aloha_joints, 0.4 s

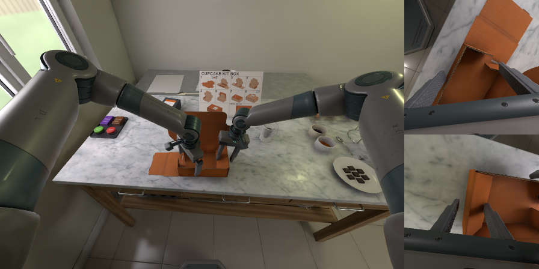R joints 95 27 -124 98 96 -49 67, 599 -109 948, 0 17 -98, 1 98 17, 59. L joints 99 15 -126 107 80 -61 42, 563 68 966, 15 9 -99, 79 59 17, 128. Torso joints 848. Base. Camera 134 0 1576, 71 1 -70, 1 -100 0
[1.735, 0.255, -2.197, 1.870, 1.388, -1.063, 0.725, 1.00, 1.662, 0.470, -2.161, 1.702, 1.669, -0.856, 1.163, 0.46, 0.848, 0.000, 0.000, 0.000]

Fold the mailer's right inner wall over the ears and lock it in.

[1.714, 0.268, -2.192, 1.839, 1.438, -1.044, 0.664, 1.00, 1.673, 0.370, -2.197, 1.662, 1.621, -0.982, 1.257, 0.45, 0.846, 0.000, 0.000, 0.000]
